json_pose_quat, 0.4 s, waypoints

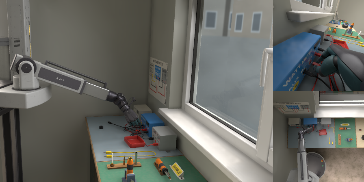R 708 234 38, 49 20 -85, 39 -92 1, 0, tips 17 38 123, 16 60 122, 7 33 71, -8 29 64, -17 31 57. Base. Camera 857 -1565 678, -10 97 -22, 99 11 4
{"arm": {"position": [0.708, 0.234, 0.038], "rotation": [0.050, -0.942, -0.192, -0.271], "gripper": 0.000, "thumb": [0.017, 0.038, 0.123], "index": [0.016, 0.060, 0.122], "middle": [0.007, 0.033, 0.071], "ring": [-0.008, 0.029, 0.064], "little": [-0.017, 0.031, 0.057]}, "base": [0.000, 0.000, 0.000]}

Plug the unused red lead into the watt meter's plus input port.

{"arm": {"position": [0.710, 0.235, 0.038], "rotation": [0.049, -0.943, -0.187, -0.271], "thumb": [0.017, 0.047, 0.119], "index": [0.017, 0.052, 0.120], "ring": [-0.008, 0.029, 0.063], "little": [-0.016, 0.031, 0.057]}}
